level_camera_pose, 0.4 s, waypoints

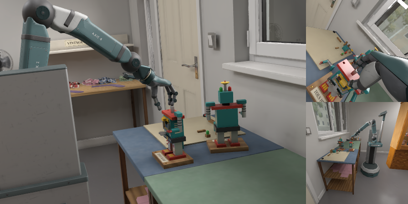R 23 321 1366, 13 99 7, 84 -15 52, 39, tips 15 20 125, 23 74 126, 6 74 125. Base. Camera 557, -2 22 98, 100 8 0
R506580591513599507584485552039t500500500i500500500m500500500 B500500500

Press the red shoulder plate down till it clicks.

R505585591512599507584486552039m500500501
